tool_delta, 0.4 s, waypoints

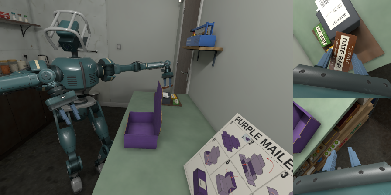R -315 326 529, 44 88 -17, -59 14 -80, 34. L 216 346 1240, 5 93 -36, -61 31 73, 56. Base. Camera 469, 2 36 93, 100 -5 0

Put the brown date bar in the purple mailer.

R500500500500500500500 L570461495503501574498 B500500500
